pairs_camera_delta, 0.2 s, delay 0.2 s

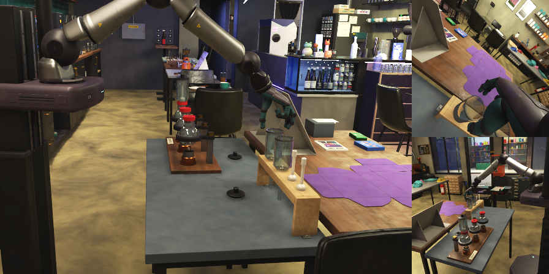R 238 -42 1363, -3 97 26, 98 -2 20, 72, tips 15 3 124, 23 90 125, 6 90 125, -10 40 66, -21 39 60. Base. Camera 544, 3 -97 -26

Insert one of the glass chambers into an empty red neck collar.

position x=+0 y=+28 z=+8 rotation rx=-0.1 ry=+0.5 rz=-0.1 grip=+1 thumb thumb_x=+0 thumb_y=+0 thumb_z=+0 index index_x=+0 index_y=+0 index_z=+0 middle middle_x=+0 middle_y=+0 middle_z=+0 ring ring_x=+0 ring_y=+0 ring_z=+0 little little_x=+0 little_y=+0 little_z=+0 | base forward=+0 left=+0 turn_left=+0.0
